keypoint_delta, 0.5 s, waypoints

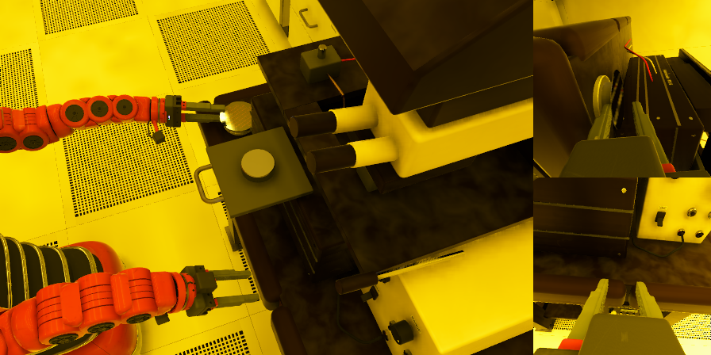R -32 899 324, 77 57 28, 33 0 -94, 38. L -117 952 805, 98 16 8, 16 -99 1, 28. Camera 995, 0 84 54, 100 0 0

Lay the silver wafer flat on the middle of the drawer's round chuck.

R501499500498502499498502499 L500501500498509500502486500
